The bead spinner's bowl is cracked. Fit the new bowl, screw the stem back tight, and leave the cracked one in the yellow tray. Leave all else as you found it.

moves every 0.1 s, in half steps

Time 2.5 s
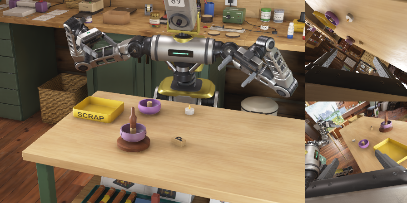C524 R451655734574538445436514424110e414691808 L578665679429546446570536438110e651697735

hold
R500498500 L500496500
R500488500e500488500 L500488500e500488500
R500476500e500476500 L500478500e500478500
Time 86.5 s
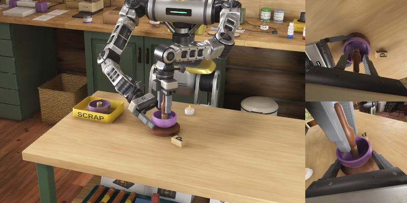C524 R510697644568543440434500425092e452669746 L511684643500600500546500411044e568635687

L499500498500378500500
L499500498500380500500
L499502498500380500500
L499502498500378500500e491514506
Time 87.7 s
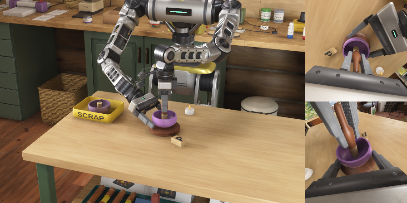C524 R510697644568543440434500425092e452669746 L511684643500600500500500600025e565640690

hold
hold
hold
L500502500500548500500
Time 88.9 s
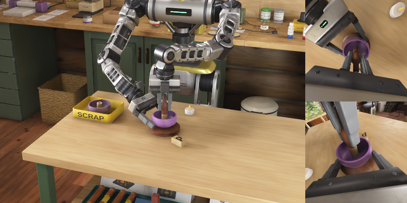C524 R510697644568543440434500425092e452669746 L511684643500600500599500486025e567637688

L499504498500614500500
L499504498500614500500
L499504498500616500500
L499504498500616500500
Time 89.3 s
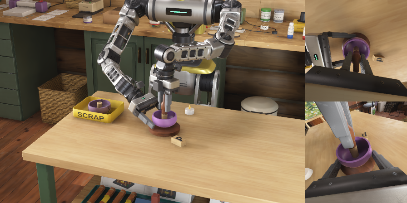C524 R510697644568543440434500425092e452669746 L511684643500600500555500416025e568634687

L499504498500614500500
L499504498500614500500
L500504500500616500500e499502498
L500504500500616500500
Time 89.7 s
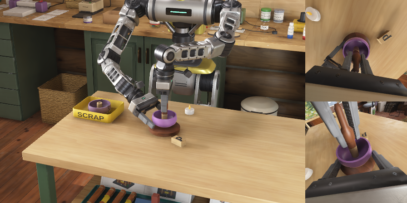C524 R510697644568543440434500425092e452669746 L511684643500600500473500404025e568633687

L500504500500614500500
L500504500500614500500
L500504500500614500500
L500504500500616500500
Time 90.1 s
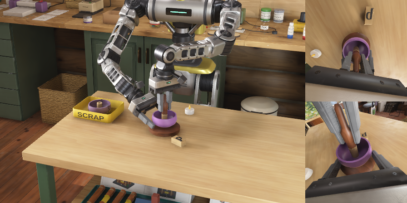C524 R510697644568543440434500425092e452669746 L511684643500600500410500457025e569632686

L500504500500616500500
L500504500500614500500
L500504500500608500500
L500504500500570500500
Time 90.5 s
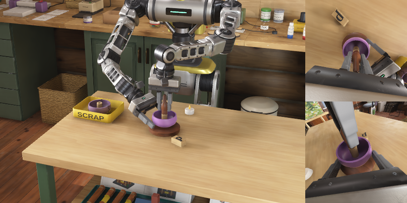C524 R510697644568543440434500425092e452669746 L511684643500600500404500527026e569630686

hold
hold
hold
L499502498502502499535
hold
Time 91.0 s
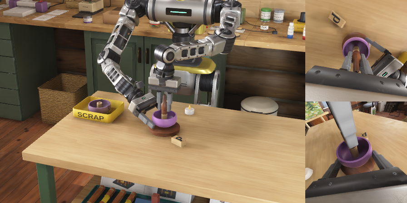C524 R510697644568543440434500425092e452669746 L511684643500600500407500537036e569630686

L499502498500502500500
hold
L501490498500500500507
L499466498
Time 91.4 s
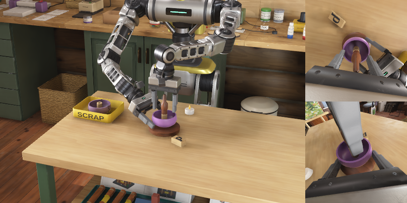C524 R510697644568543440434500425092e452669746 L511683643500600500407500538067e569630686

L499438498500500500510
L499416498
R499516504 L514420498495498503509e529474492
R499506504 L536444503487494512500
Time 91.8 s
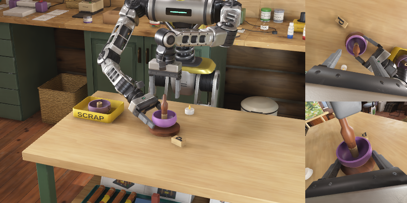C524 R510697644568543441434500425092e452669746 L511669643499600499407500538086e571623685

R501496502503500503513 L559470505480490518506
R502490501 L566484507476490519500
R502482499501500502516 L567490509476490519506
R501478498503500503500 L567494509477490521500
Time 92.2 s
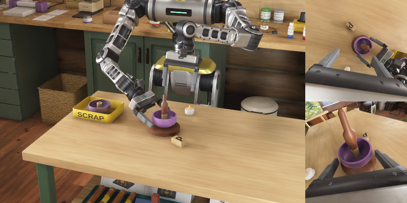C524 R510695645567545441434500425110e450668746 L525662644486597481405493532098e597627684

R505468495503500505500 L569494509477490521506
R510458491506500507500 L569492509477490521500
R513456488506500507500 L562490508479490520504
R517458487506498507500 L558492507480490518500
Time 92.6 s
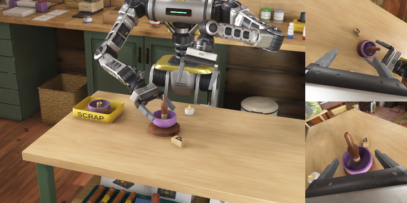C524 R512687643565550443434500425110e449663741 L540660646473589462405483526108e620630691

R517472487503500505475 L547494506483492513500
R518486483502500501500 L535494505488494509500
R517498485 L519498503493498506500
R508502492500500500500 L509500502497500503500
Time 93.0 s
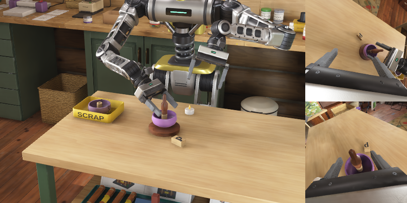C524 R516683640564553445434500424085e452660737 L548659647468582453406477524108e631631698

hold
hold
hold
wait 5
L501498502
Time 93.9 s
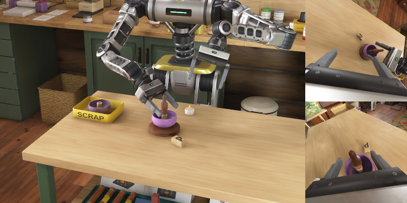C524 R516683640564553444434500425085e452660736 L548659647468582452406477524108e631631698

hold
L500500500
hold
R500500500500500500460
R500500500500500500460
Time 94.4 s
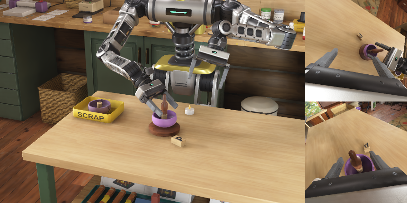C524 R516683640564553444434500425064e452660736 L548659647468582452406477524108e631630698

R500500500500500500460
R500500500500500500460
R500500500500500500460
hold
R500496500
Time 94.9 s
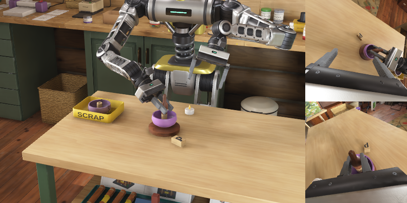C524 R516683639564553444434500425024e452660736 L548659647468582452406477524108e631630698

R498482499500502500500
R494468493500504500500
R477468477500514500500
R461482461500524500500
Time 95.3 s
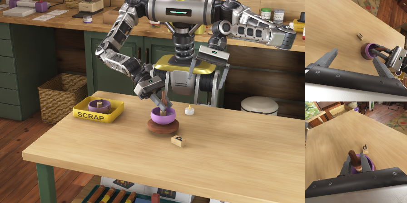C524 R514679637561553442431500428024e451658735 L548659647468582452406477524108e631631698

R449490448498530501500
R443494443498534501500
R438496440500536500500
R436498440500538500500
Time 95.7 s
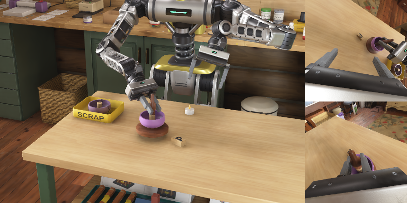C524 R502678625545553428415500447024e453655733 L548659647468582452406477524108e631630698

R439498442498538501500
R441496443498536501500
R447496450500532500500
R454498459500526500500
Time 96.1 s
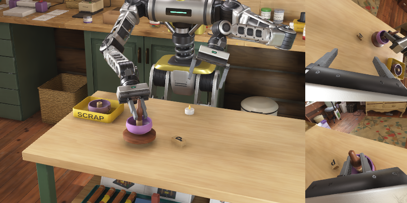C524 R489678613525553419405500470024e458651728 L548659647468582452406477524108e631630698

R468508473500518500500
R484518486500510500500
R495522495500506500500
R498520499
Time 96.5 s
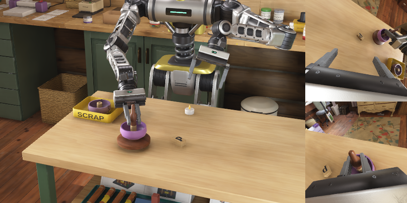C524 R485681609518553417402500479024e462649726 L548659647468582452406477524108e631630698

hold
R501504502
hold
R500498500
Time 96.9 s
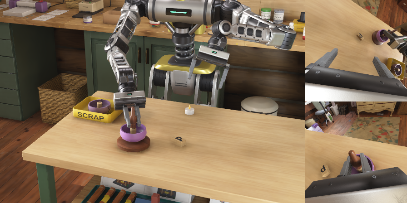C524 R484683609517553417402500480024e462650726 L548659647468582452406477524108e631630698

hold
R500500500500500500535
hold
hold
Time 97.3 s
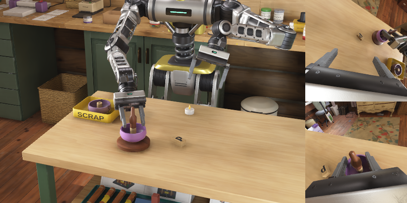C524 R484683609517553417402500480059e463649726 L548659647468582452406477524108e631630698

hold
R499500502500500500513
R496488518
R492478533500500500516
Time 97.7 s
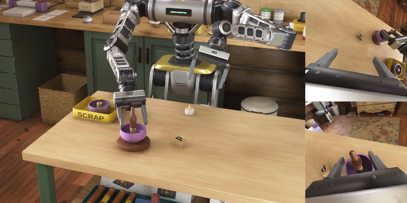C524 R484682611517553417402500480072e460651727 L548659647468582452406477524108e631631698

R490468546
R489462551500500500510
R488456555
R488452555500498500505
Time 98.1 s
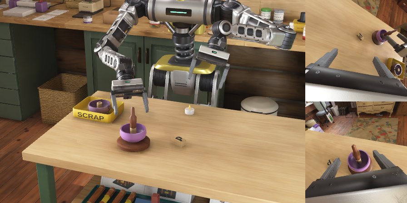C524 R482674621517553417402500480098e449655735 L548659647468582452406477524108e631631698

R487446559
R487440561502500499504
R488442557
R490450548
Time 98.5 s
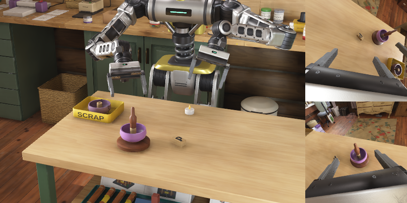C524 R479663633517553417402500480107e439655742 L548659647468582452406477524108e631631698

R491462538
R495472526
R497486513
R499496504
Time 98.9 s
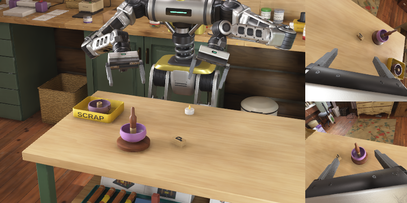C524 R478656640517553417402500480107e435653744 L548659647468582452406477524108e631631698

hold
hold
hold
hold
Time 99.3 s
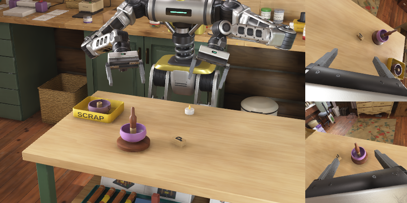C524 R478656641517553417402500480107e435653744 L548659647468582452406477524108e631630698

hold
hold
hold
hold
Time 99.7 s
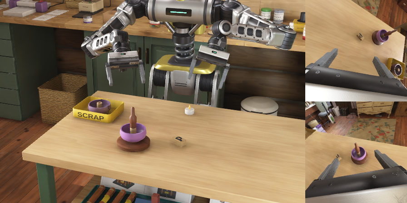C524 R478656641517553417402500480107e435653744 L548659647468582452406477524108e631630698

done
